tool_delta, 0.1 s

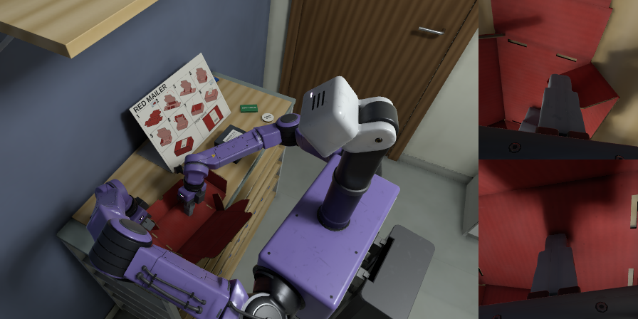R -161 1040 617, -19 96 -22, 58 30 76, 0. L -275 984 529, 31 95 7, -77 20 60, 0. Base. Camera 1927, 2 77 64, 100 -2 0

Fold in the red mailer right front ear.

R498503514499499500500 L526497470501502509500 B500500500
